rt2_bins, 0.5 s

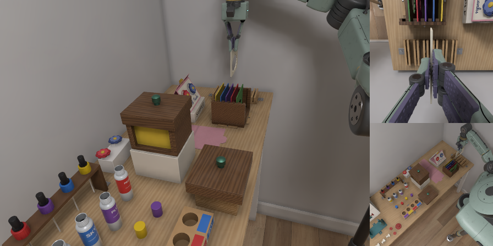R 613 -381 230, 1 5 -100, 100 -1 0, 2. Base. Camera 426 545 497, 35 -77 -53, -93 -36 -9

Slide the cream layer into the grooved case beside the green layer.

0 88 209 128 128 128 128 255 128 128 128
